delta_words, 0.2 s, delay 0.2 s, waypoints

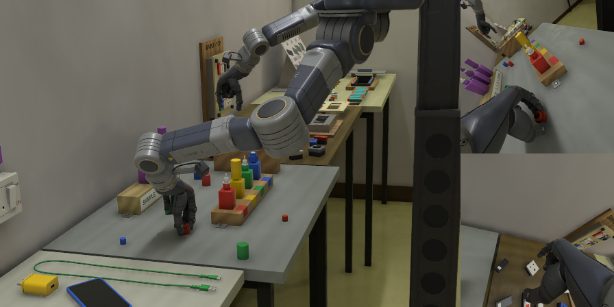R -19 405 2116, 0 100 0, -69 0 72, 47, tips 15 4 124, 15 89 125, 6 43 74, -10 40 66, -22 39 60. L -131 559 1439, 0 100 0, -30 0 -95, 22, tips 15 -27 124, 24 -65 126, 7 -65 125, -10 -40 66, -22 -39 60. Base. Camera 576, -1 26 97, 100 4 0

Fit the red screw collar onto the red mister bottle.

R right 0 tipaway 0 close 1t500501500i500500500m500500499r500500500l500500500 L right 1 up 1 away 1 close 17t501492498i499507498m500504499r500500497l501500497 B500500500
